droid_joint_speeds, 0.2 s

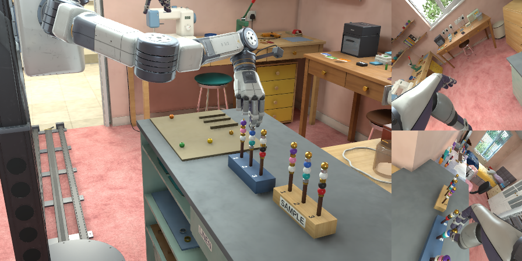R joints 69 61 -73 93 52 -113 128, 521 -474 176, 1 0 -100, -22 -97 0, 7, tips 16 35 124, 24 55 125, 6 59 125, -10 43 56, -22 41 51. L joints 80 73 -51 117 69 -96 52, 501 375 385, 0 0 -100, -96 -29 0, 96, tips 15 12 123, 21 -106 124, 4 -106 125, -13 -107 122, -28 -104 102. Torso joints 759. Base. Camera -22 -1452 591, 33 87 -37, 93 -36 0

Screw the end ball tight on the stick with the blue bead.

[-0.05, 0.37, -0.08, 0.53, -0.28, 0.65, -0.91, 0.89, 0.000, -0.034, 0.005, 0.000, 0.021, 0.001, 0.001, 0.026, 0.005, 0.000, 0.000, 0.000, 0.000, 0.000, 0.000, 0.00, 0.00, 0.00, 0.00, 0.00, 0.00, 0.00, 0.00, 0.000, 0.000, 0.000, 0.000, 0.000, 0.000, 0.000, 0.000, 0.000, 0.000, 0.000, 0.000, 0.000, 0.000, 0.000, 0.000, 0.000, 0.000, 0.00]
